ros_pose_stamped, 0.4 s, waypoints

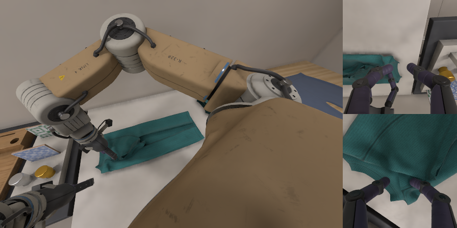R 388 -58 33, 0 0 -100, -98 -17 0, 36, tips 0 -26 146, 0 26 147. L 332 50 95, 34 -23 -91, 56 83 0, 24, tips 0 21 146, 0 -20 146. Base. Head -54 49. Camera 73 -63 498, 38 -53 -76, -81 -58 0
right_pose: {position: {x: 0.3877, y: -0.0581, z: 0.0331}, orientation: {x: -0.766, y: 0.643, z: 0.000, w: 0.001}}
right_gripper: {position: 0.0360}
right_thumb: {thumb_x: 0.0000, thumb_y: -0.0265, thumb_z: 0.1460}
right_index: {index_x: 0.0000, index_y: 0.0261, index_z: 0.1468}
left_pose: {position: {x: 0.3323, y: 0.0502, z: 0.0952}, orientation: {x: 0.289, y: 0.934, z: -0.060, w: 0.201}}
left_gripper: {position: 0.0244}
left_thumb: {thumb_x: 0.0000, thumb_y: 0.0210, thumb_z: 0.1462}
left_index: {index_x: 0.0000, index_y: -0.0201, index_z: 0.1462}
base: {forward: 0.0000, left: 0.0000, turn_left: 0.000}
head: {pan: -0.949, tilt: 0.862}

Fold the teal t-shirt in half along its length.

right_pose: {position: {x: 0.4026, y: -0.0376, z: 0.0331}, orientation: {x: -0.766, y: 0.643, z: 0.000, w: 0.003}}
right_gripper: {position: 0.0366}
right_thumb: {thumb_x: 0.0000, thumb_y: -0.0270, thumb_z: 0.1458}
right_index: {index_x: 0.0000, index_y: 0.0265, index_z: 0.1469}
left_pose: {position: {x: 0.3327, y: 0.0499, z: 0.0950}, orientation: {x: 0.286, y: 0.935, z: -0.066, w: 0.200}}
left_gripper: {position: 0.0253}
left_thumb: {thumb_x: 0.0000, thumb_y: 0.0213, thumb_z: 0.1464}
left_index: {index_x: 0.0000, index_y: -0.0202, index_z: 0.1461}
base: {forward: -0.0140, left: -0.0212, turn_left: 0.000}
